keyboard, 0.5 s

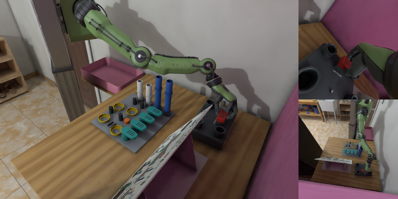R 328 557 612, -8 94 -33, 83 -12 -54, 27, tips 13 25 124, 23 66 125, 5 66 125, -10 43 56. Base. Camera 662, 0 61 79, 100 0 0

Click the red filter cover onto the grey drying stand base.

> a3 f9 w1 x16 thumb 3 11 -12 index -1 -8 -5 middle 1 -7 -5
